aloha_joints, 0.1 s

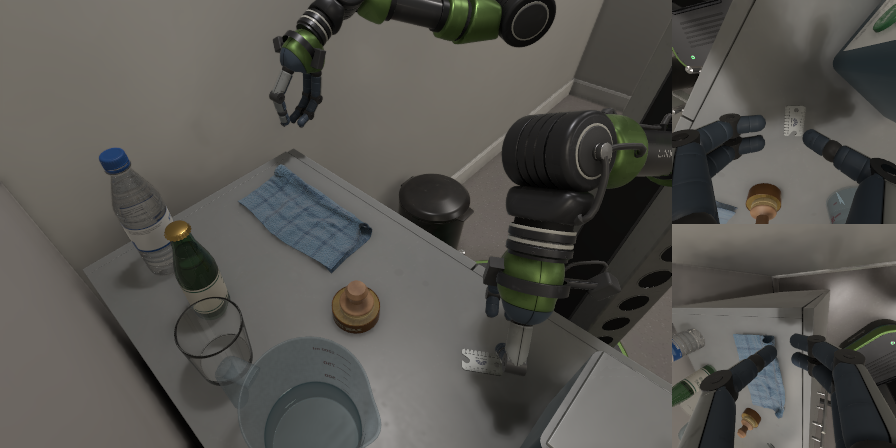R joints -5 8 99 41 -58 135, 619 -81 93, 28 26 -92, -67 -63 -38, 14, tips 0 -16 145, 12 15 147, -12 15 147. L joints 17 -17 125 -33 -83 -127, 355 369 48, 1 1 -100, 28 96 1, 36, tips 0 27 129, 12 -26 131, -12 -26 131. Torso joints 683. Camera 548 611 517, 0 -69 -72, -100 5 -4
[0.301, -0.298, 2.173, -0.573, -1.451, -2.211, 0.28, 0.000, 0.027, 0.129, 0.012, -0.026, 0.131, -0.012, -0.026, 0.131, -0.083, 0.142, 1.726, 0.711, -1.012, 2.361, 0.11, 0.000, -0.016, 0.145, 0.012, 0.015, 0.147, -0.012, 0.015, 0.147, 0.683]

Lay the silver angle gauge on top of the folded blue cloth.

[0.313, -0.235, 2.107, -0.595, -1.479, -2.165, 0.29, 0.000, 0.027, 0.130, 0.012, -0.025, 0.130, -0.012, -0.027, 0.131, -0.083, 0.140, 1.730, 0.711, -1.013, 2.362, 0.11, 0.000, -0.017, 0.146, 0.012, 0.015, 0.147, -0.012, 0.015, 0.147, 0.683]
